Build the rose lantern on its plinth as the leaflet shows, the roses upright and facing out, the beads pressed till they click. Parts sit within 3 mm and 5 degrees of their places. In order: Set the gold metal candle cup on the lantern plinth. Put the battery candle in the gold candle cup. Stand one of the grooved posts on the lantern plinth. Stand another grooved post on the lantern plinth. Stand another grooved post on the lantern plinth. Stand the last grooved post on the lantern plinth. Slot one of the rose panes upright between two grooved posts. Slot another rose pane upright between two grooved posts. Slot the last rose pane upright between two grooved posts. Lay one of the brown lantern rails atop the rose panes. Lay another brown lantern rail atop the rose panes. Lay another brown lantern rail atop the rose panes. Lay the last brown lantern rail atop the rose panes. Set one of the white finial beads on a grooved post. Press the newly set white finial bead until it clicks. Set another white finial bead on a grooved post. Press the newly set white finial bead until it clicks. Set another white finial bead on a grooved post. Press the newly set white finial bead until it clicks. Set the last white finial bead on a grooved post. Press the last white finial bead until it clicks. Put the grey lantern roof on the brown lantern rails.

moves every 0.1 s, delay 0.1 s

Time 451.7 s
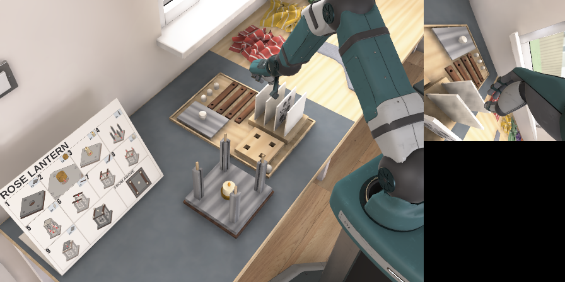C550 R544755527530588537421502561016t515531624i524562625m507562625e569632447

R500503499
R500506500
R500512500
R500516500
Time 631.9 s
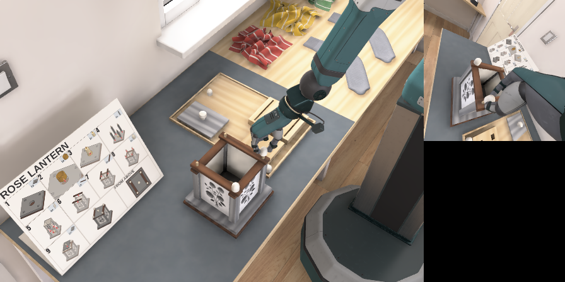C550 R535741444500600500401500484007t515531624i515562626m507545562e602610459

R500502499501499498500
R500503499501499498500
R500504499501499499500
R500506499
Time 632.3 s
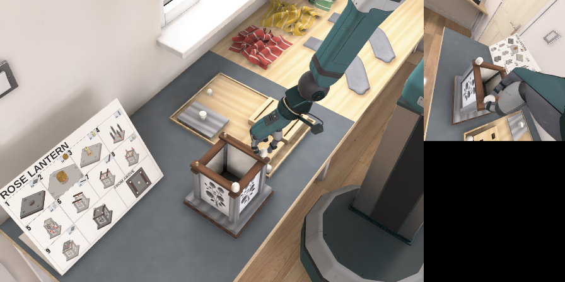C550 R535742444502600501402502482007t515531624i515562626m507545562e601610459

R500507499
R501508500
R501507500
R500504500500500500500
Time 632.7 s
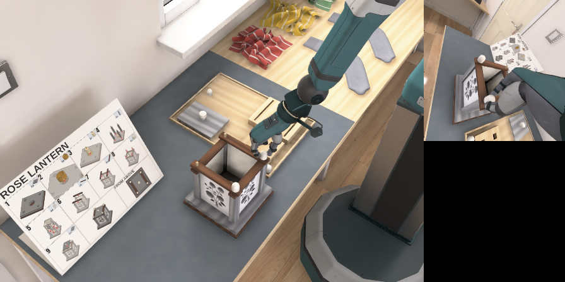C550 R536745444502600501402503482007t515531624i515562626m507545562e599612458

hold
hold
Rt501508498i502492497
Rt500503499i500497499
Rt500499500i500501500
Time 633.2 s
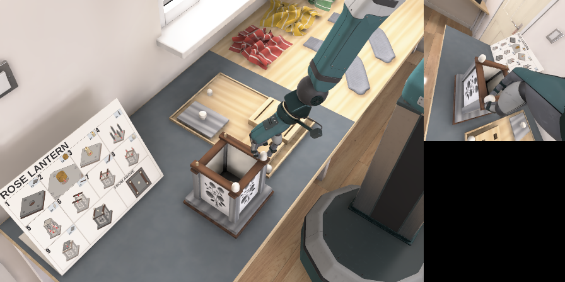C550 R536746444502600501402503482008t515531624i516562625m507545562e599613458

Rt500497500i499503500
Rt500495500i500505500
Rt500492500i500508500m500499505
Rt500495500i500505500m500499504
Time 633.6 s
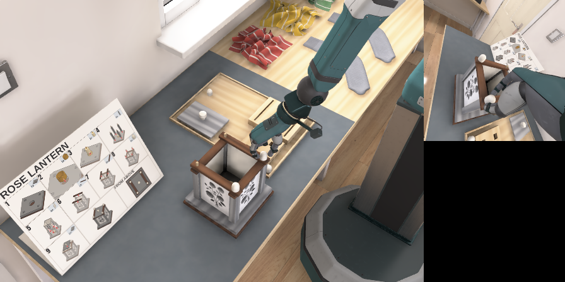C550 R536746444502600501402503482016t515526624i515568626m507545563e599613458

Rm500498508
Rm499499507
Rm499500506
Rm500500502
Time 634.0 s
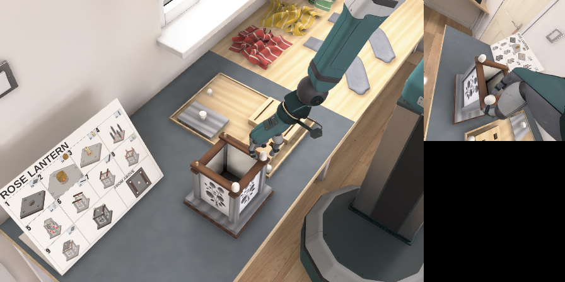C550 R536746444502600501402503482019t515523624i515571626m506543572e599613458

Ri500499500m500501502
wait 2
R500497500
R500494500
R500489500500500501500
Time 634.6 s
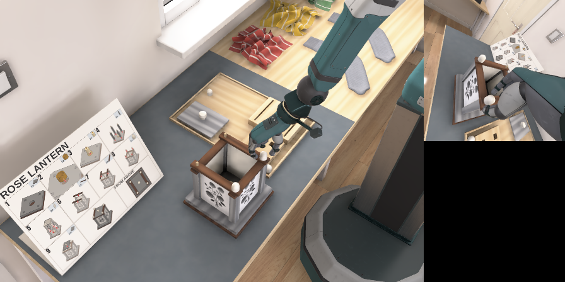C550 R536745444502600501402503482019t515523624i515570626m506544574e600612459

R499487500t501505500i500494500
R499488501500500502500
R499491501t500505500i500494500
R500495500t500504500i500495500
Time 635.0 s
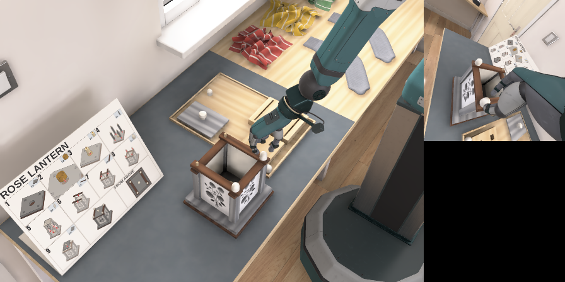C550 R535740444500600501402500482011t515528624i515565626m506544574e603609459

Rt500504500
Rt500504500
Rt500503499i501495498
Rt500503500i501494500
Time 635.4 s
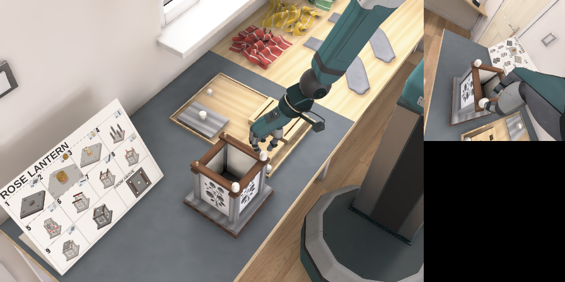C550 R535739444500600501402500482005t515532624i516560625m506544574e603609459

Rt500504500
Ri500497501
Rt500504500i501494499
Rt500504500
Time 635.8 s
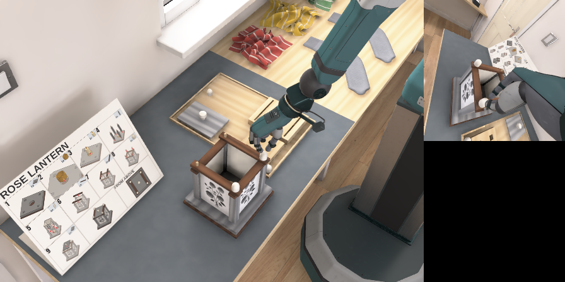C550 R535739444500600501402500482000t515536624i516554626m506544574e603609459

Rt500504500
Rt500504500
Rt500504500i500499500
R500503500t500502499
R500506500t500504499i500496499m500500498
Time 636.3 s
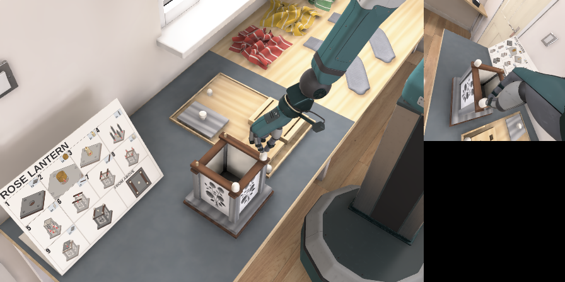C550 R535740444500600501402500482000t515540625i517552626m506544574e603609459

R500508500i500495499m500500497
R500509500t500504499m500500497
R500509500t500506498i501494498m500500497
R501511500t501512496i502489496m500500497
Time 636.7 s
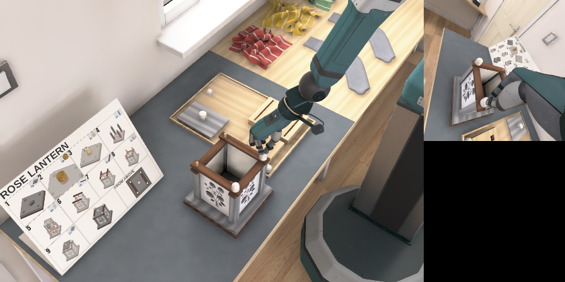C550 R535742444500600501402500482000t515540625i517551626m506544571e601610459

R501514500i502489496m500500497
R501516500t501508498i501493498m500500497
hold
Rm501500500
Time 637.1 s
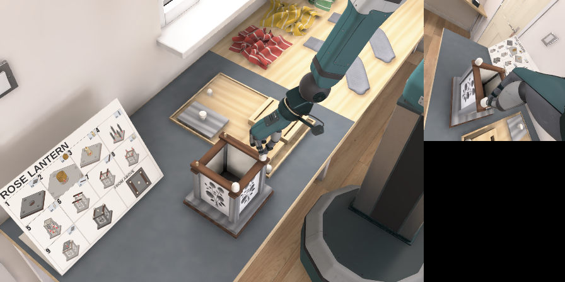C550 R535742444499600501402499482000t515540625i517550625m506544567e600611459

hold
hold
R502506500500500499500
R502497500t501508498i501494498m499500501
R500490500t501503498i500500499m499500502
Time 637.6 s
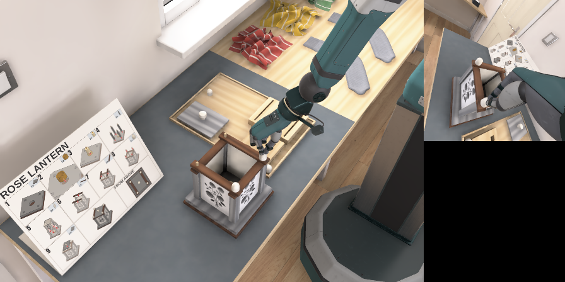C550 R535742444500600501402500482000t515540625i517550625m507544568e602610459

R501485500t501493500i499510501m499500504
R501486500t500487500i498517501m500500506
R500490500t500488500i498517500
Ri499512499
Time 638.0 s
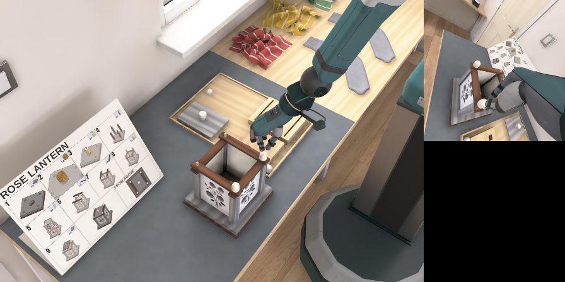C550 R535737444500600501402500482006t515531625i516560627m506544573e605607460

Ri500506499
Ri500502500
hold
R499500501
R498502506500501500500
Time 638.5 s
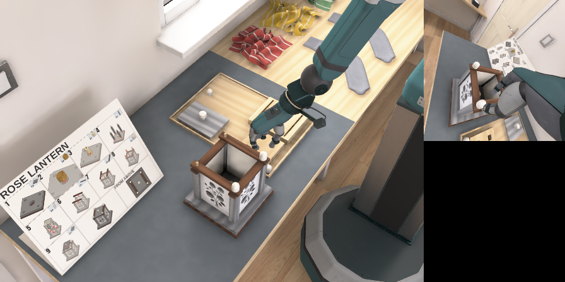C550 R535736444500600501402500482015t515526624i515568626m506544574e605607460

R496505512500503500500
R492510524500506500500
R488514535500508500500
R485517544500510500500
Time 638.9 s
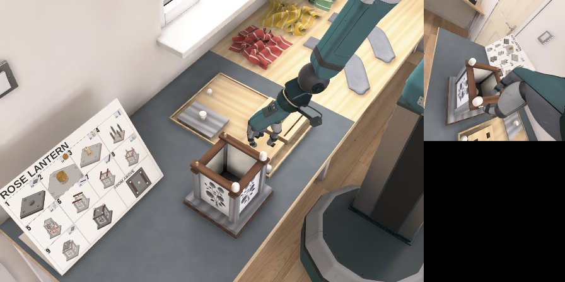C550 R533739451500600501401500488015t515526624i515568626m506544574e602610463

R485519548500511500500
R484519550500511500500
R484519551500511501500
R484519551500510501500
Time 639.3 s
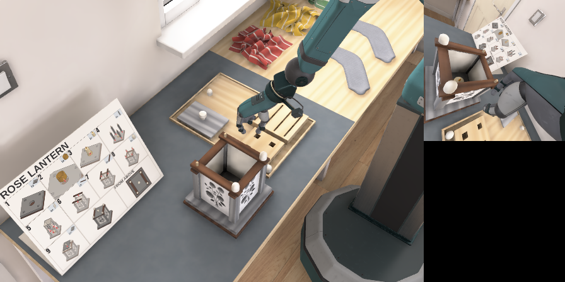C550 R526747470501600500400501503015t515526624i515568626m506544574e594617472

R484520551500510500500
R484520551500510500500
R484519551500509501500
R485519551501509501500
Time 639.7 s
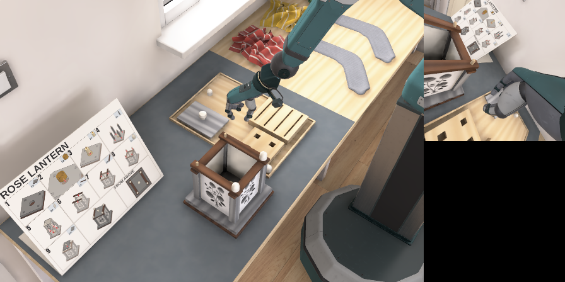C550 R519755490501600500402501518015t515526624i515568626m506544574e588626482

R485519551501508500500
R485519550500508500500
R484519550500508501500
R484519550500508501500
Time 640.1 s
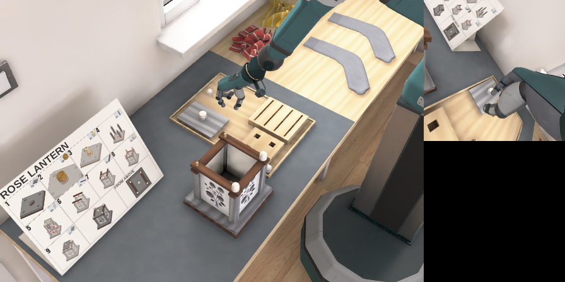C550 R512763510501600500405501530015t515526624i515568626m506544574e585637493

R484519551500507501500
R485520550501507501500
R485520549501506501500
R485520548500506500500
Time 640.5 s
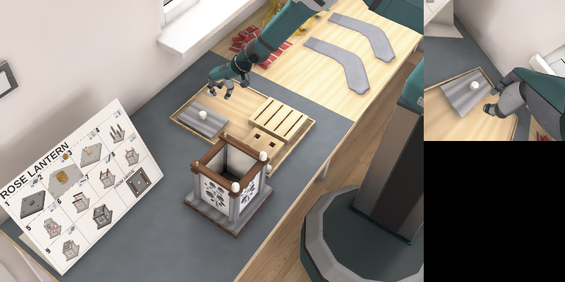C550 R505771531500600500408501540015t515526624i515568626m506544574e583652502

R485519547500506500500
R487518542500505501500
R489516534501504501500
R493513524501503501500
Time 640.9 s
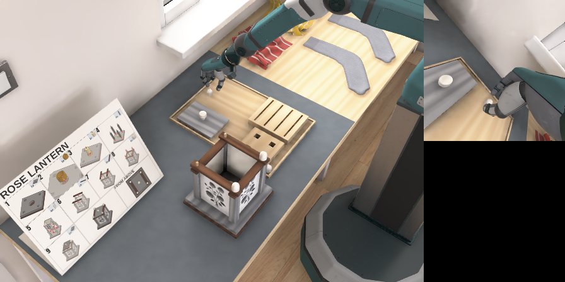C550 R499779549501600499412501547015t515526624i515568626m506544574e583669509

R495510514
R498506507
hold
hold
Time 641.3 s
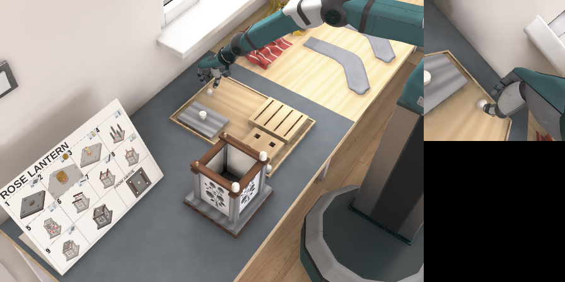C550 R497783554500600500413500549015t515526624i515568626m506544574e584675510

hold
R500502499
R500506499
R500511500
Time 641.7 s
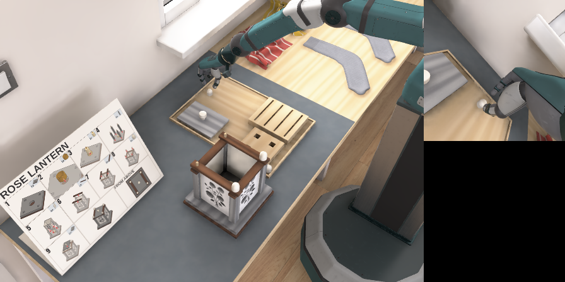C550 R497784554500600500413500548015t515526624i515568626m506544574e584676510

R500515500
R500516500
R500514499t500506500i500494500
R500510500
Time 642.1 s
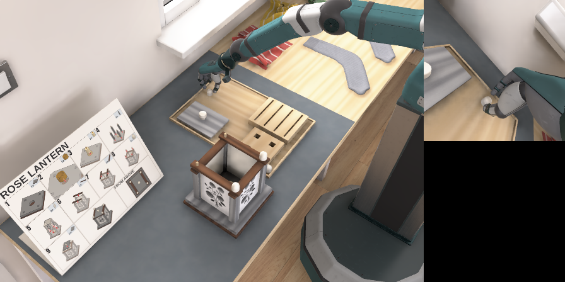C550 R497790554500600500413500548013t515527624i515567626m506544574e584682510

R501508500i500494500
Rt500505500i501494500
Rt500503499i500495499
Rt500508498i501491497m500500498
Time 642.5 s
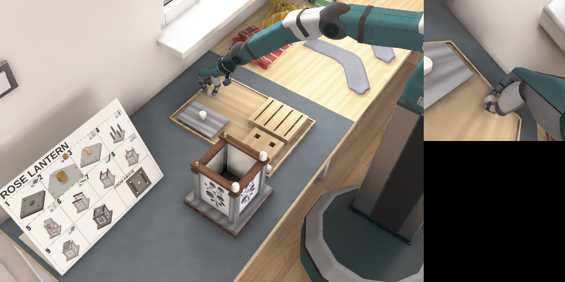C550 R497792554500600500413500548008t515530625i515562626m506544574e584684510

Rt501512496i502488495m500500497
Rm500500497
Rt501514496i502488496m500500497
Rm500500497
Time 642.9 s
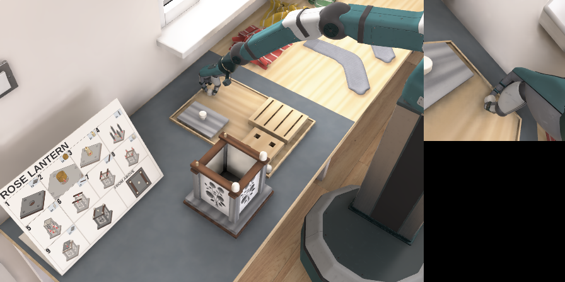C550 R497792554500600500413500548007t515531624i516561625m506544571e584685510

Rm500500497
hold
Rm500500497
R500499499
R500495497
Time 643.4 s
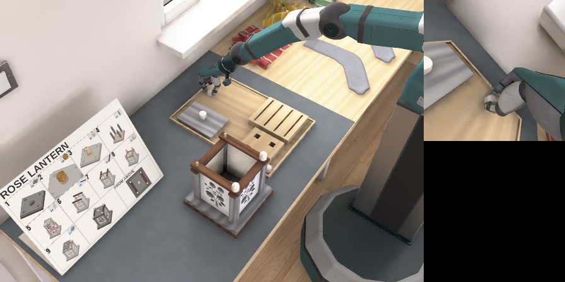C550 R497792554500600500413500548007t515531624i516561625m507544567e584684510

R500489492500499500500t502512497i502488497m500500497
R502481481500498500500
R504475469500496500500
R505471459500495500500m500501498
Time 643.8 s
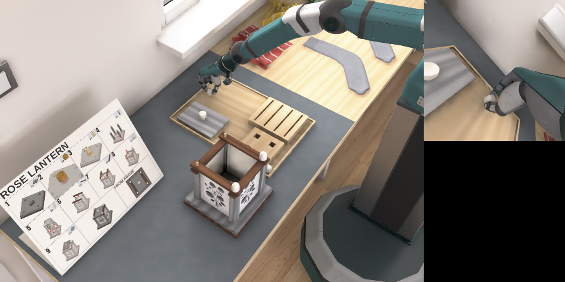C550 R498787549500600500412500547007t516531624i516561626m507544564e582672507

R506471454500494500500
R506471451500493499500
R506472450500493499500
R505472450500492499500
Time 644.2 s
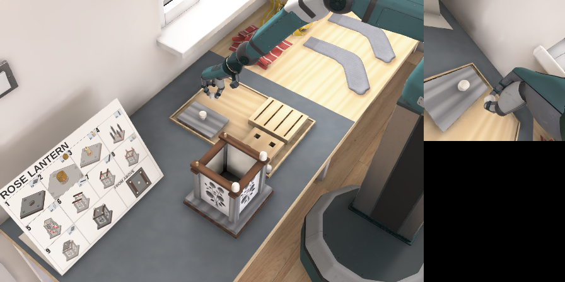C550 R500775530499600500408499538007t516531625i516561626m507545563e581653499

R505473450499492499500
R505473449499492499500
R505473449499492499500
R505472450500492499500
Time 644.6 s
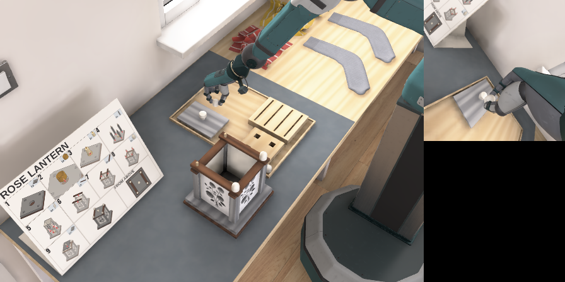C550 R503763510500600500404499528007t516531625i516561626m507545563e583638489

R505472450500492500500
R506472449500491500500
R506473449500491499500
R505474449499491499500
